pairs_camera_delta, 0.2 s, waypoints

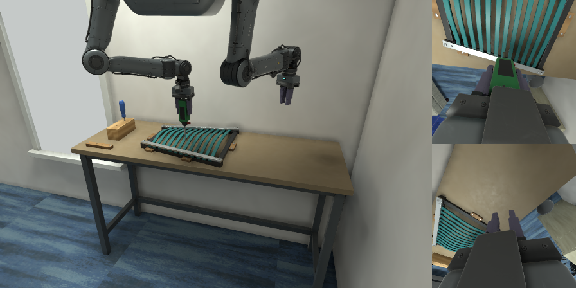R 324 -199 1264, 0 90 43, 59 35 -73, 23. L -155 -159 1321, 0 90 43, 94 14 -30, 46. Base. Camera 641, 0 -91 -42

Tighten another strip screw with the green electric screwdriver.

R: position x=+0 y=+0 z=+0 rotation rx=+0.2 ry=+0.5 rz=-0.3 | L: position x=+15 y=+19 z=-30 rotation rx=+0.0 ry=+1.4 rz=+0.6 grip=-10 | base forward=+0 left=+0 turn_left=+0.0
